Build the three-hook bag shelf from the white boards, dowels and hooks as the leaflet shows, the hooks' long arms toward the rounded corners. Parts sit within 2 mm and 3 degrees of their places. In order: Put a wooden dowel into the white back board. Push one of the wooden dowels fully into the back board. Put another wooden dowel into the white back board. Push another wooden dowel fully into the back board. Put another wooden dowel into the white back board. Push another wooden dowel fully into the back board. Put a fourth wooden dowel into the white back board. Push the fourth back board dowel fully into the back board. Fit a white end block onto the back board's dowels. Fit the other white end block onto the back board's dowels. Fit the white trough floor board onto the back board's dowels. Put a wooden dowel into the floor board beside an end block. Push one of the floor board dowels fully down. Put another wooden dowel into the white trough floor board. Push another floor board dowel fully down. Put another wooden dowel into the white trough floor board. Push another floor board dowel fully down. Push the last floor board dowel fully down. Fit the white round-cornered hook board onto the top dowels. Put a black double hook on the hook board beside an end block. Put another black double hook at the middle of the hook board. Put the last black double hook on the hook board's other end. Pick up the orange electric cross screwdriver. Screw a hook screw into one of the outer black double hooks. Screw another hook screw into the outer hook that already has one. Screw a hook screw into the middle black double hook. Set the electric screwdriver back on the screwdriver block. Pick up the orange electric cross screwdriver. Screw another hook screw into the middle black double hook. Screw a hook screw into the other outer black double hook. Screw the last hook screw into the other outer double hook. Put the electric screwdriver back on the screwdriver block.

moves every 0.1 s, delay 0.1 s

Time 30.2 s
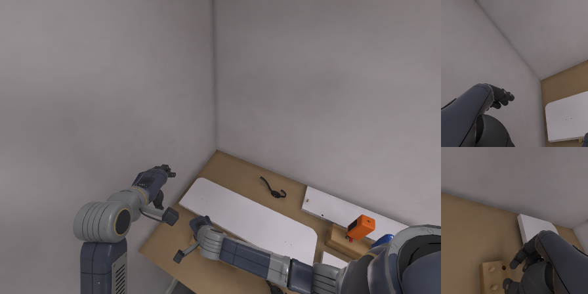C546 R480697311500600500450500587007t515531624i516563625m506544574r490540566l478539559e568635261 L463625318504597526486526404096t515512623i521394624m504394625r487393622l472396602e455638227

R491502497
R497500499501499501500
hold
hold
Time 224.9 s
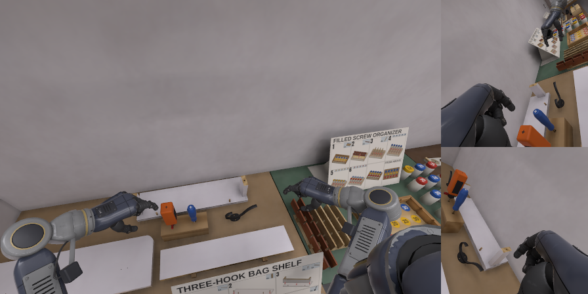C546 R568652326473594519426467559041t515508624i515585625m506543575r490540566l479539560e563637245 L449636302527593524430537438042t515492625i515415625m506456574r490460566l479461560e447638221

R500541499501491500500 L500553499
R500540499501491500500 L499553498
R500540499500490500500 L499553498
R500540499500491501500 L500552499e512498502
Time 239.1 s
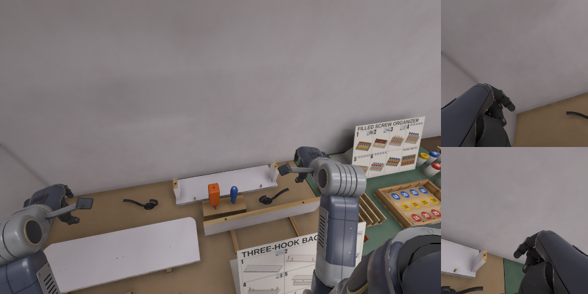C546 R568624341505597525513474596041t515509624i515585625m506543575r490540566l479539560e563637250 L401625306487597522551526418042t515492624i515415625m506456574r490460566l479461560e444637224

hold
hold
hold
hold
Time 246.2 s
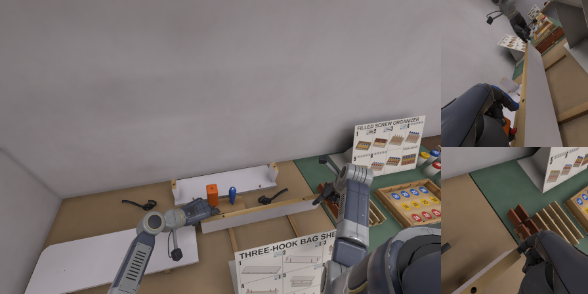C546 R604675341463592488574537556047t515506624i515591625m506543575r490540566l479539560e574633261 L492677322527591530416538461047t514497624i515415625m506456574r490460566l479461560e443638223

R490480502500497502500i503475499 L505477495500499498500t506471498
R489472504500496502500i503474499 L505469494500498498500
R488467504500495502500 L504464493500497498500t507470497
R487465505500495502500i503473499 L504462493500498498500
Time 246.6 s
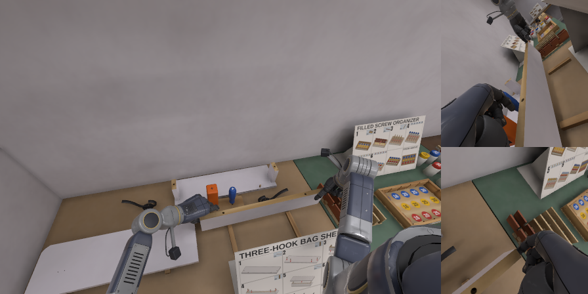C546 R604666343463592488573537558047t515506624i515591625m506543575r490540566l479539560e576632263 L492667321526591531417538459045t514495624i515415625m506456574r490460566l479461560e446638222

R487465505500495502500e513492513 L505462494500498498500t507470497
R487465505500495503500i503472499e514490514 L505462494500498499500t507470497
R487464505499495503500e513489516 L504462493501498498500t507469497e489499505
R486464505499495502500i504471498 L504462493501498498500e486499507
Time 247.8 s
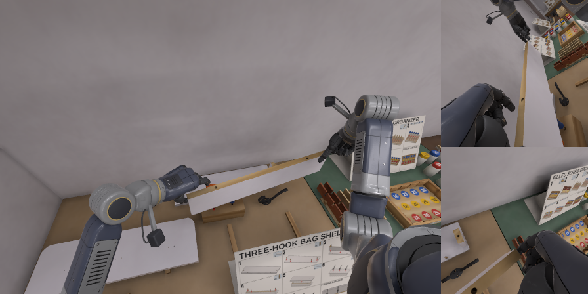C546 R593623355464592484565537567047t515506624i514591625m506543575r490540566l479539560e588617285 L484624319521591535422537449044t514494624i515415625m506456574r490460566l479461560e430635233

R457498520499494502500i505466496 L477495510501498498500
R457499519499495502500e489492516 L477497511501498498500t508468496
R457500518500495502500 L477498510501498498500
R456500515500494502500 L476498507501498498500
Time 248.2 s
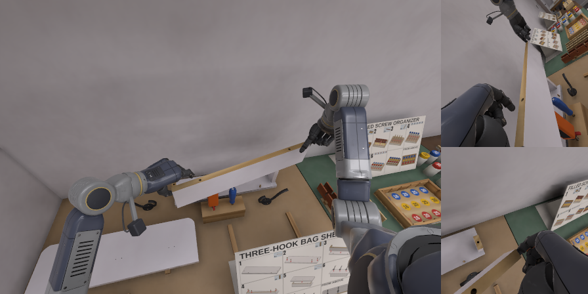C546 R579622365464592483562537570046t515506624i515590625m506543575r490540566l479539560e584613292 L472623324519591536425537446044t514494624i515415625m506456574r490460566l479461560e426633235

R455500511500494502500 L475498503501497498500
R453500507500494502500 L474498499501497498500e495500494
R452499502500494503500 L474499494501498498500
R452499497500495503500 L474499490501498498500t508467495
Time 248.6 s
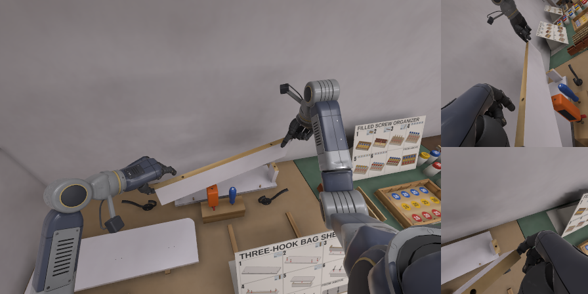C546 R563622371465592482558536573046t515506624i515589625m506543575r490540566l479539560e578611297 L458622325517591538427538443044t514494624i515415625m506456574r490460566l479461560e423632233

R453500494500495502500 L474498488501498498500
R453500493500494502500 L475498487501498498500
R453500493499494502500 L475498487501498499500
R453500492499494502500i504468497e485499506 L476499487500498499500
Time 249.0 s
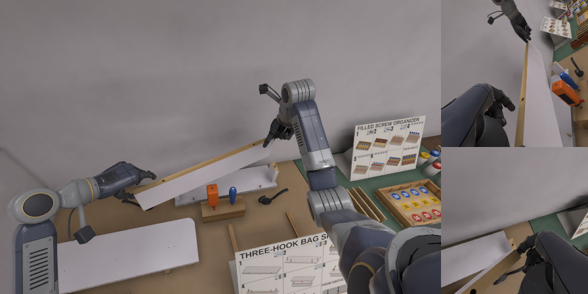C546 R547622371466592481555536575046t515506624i515589625m506543575r490540566l479539560e572612300 L444622320516591539430538440043t514494624i515415625m506456574r490460566l479461560e425633228

R454500492500494502500 L476499488500498498500
R455500492 L477499489501498498500
R458500492499495503500i504468497 L479498489
R465499493499495503500 L485498491501499498500
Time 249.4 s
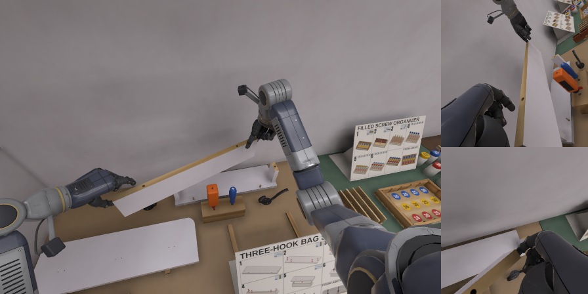C546 R532622369466592481553536577046t515506624i515590625m506543575r490540566l479539560e566611302 L430622315514591540432538437043t514493624i515415625m506456574r490460566l479461560e425633225

R473499493499495502500 L493498495
L501499498
R490500494
hold
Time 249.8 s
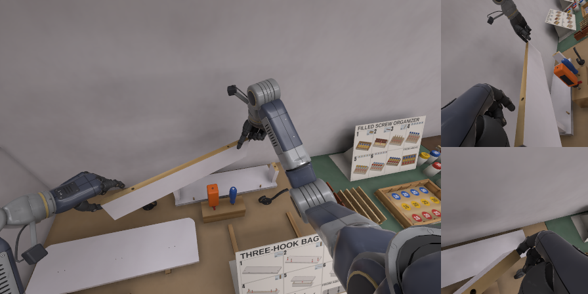C546 R525622369466592480551536578046t515506624i515589625m506543575r490540566l479539560e562610303 L425622313514591540433538436043t514493624i515415625m506456574r490460566l479461560e424633224

hold
R491500494
B501500498
B505501488
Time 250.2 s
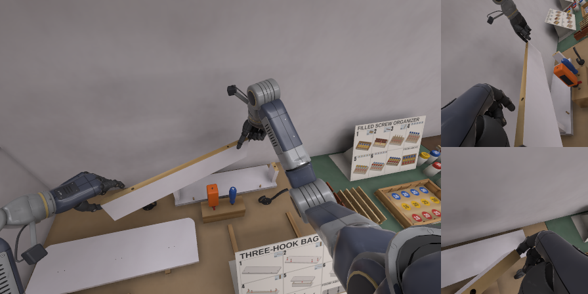C546 R525622369466592480551536578046t515506624i515589625m506543575r490540566l479539560e562610303 L425622312513591540433538436043t514493624i515415625m506456574r490460566l479461560e424633224

Ri503468496 B512502472
L509499503t507469495 B518502455
B523502443
B526502437
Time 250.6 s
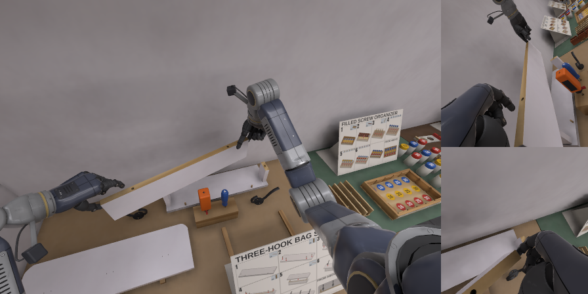C546 R525622370466592480551536578046t515506624i514589625m506543575r490540566l479539560e561610305 L425622313514591540433538436043t514493624i515415625m506456574r490460566l479461560e424633223

Ri505468496 Lt508470495 B527502436
Lt508470496 B525502440
B521502449
B515502463
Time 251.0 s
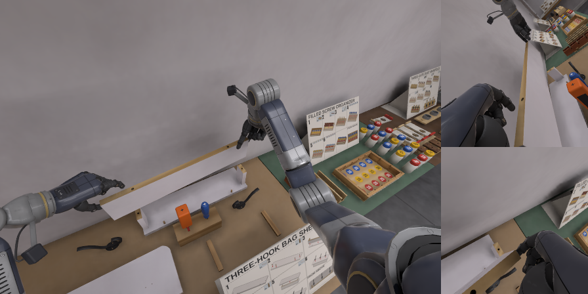C546 R525623369466592479551536578045t515506624i515588625m506543575r490540566l479539560e561610302 L425623312514591539433538436043t514494624i515415625m506456574r490460566l479461560e424633220

Lt507470496 B507501481
Lt507471496
hold
Lt507471497
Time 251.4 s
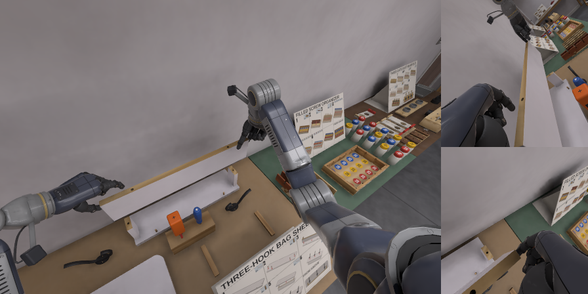C546 R525622368466592480551536578045t515506624i515588625m506543575r490540566l479539560e562611302 L425622312513591540433538436044t514494624i515415625m506456574r490460566l479461560e424633223

hold
Ri504469497 Lt507471497
Lt507471497
Ri504470497
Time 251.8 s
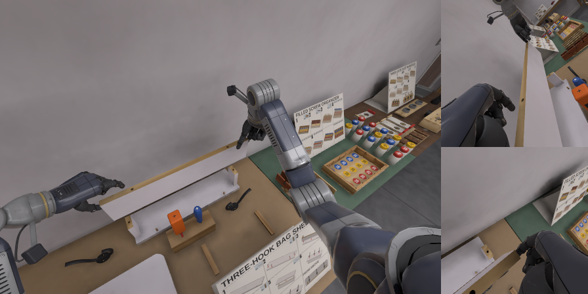C546 R525622369466592479551536578045t515506624i515587625m506543575r490540566l479539560e562611303 L425622313514591540433538436045t513496624i515415625m506456574r490460566l479461560e424633224

hold
hold
hold
hold
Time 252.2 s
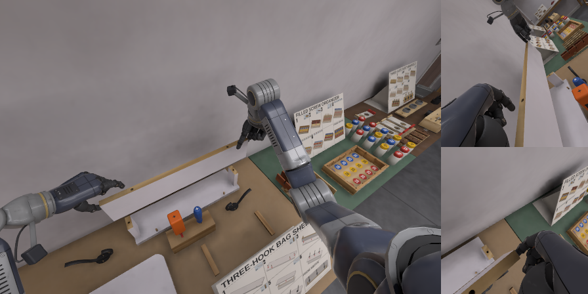C546 R525622369466592479551536578045t515506624i516588626m506543575r490540566l479539560e562611303 L425622312514591540433538436045t513496624i515415625m506456574r490460566l479461560e424633224

hold
R492501495i503471497 L508500501
R492504494 L508503500
R492515493 L509514500
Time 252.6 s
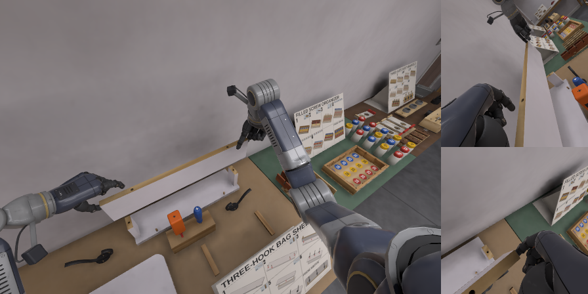C546 R525623369466592479551536578045t515506624i516588626m506543575r490540566l479539560e562611303 L425623312514591540433538436045t513496624i515415625m506456574r490460566l479461560e424633224

R493526493 L509526500t507471497
R493532493i503471497 L508531500
R492533494 L508531500
R492533494 L508532500501501499500
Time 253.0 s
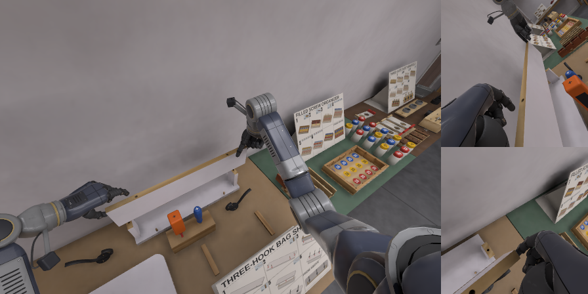C546 R525634368466592479550536578045t515506624i516588625m506543575r490540566l479539560e562615299 L425634312514591540433538436045t513496624i515415625m506456574r490460566l479461560e432635222

R492533494i503471497 L508532500
R492533494 L508532500
R492533494500498502500 L507532500
R492533494 L508531500
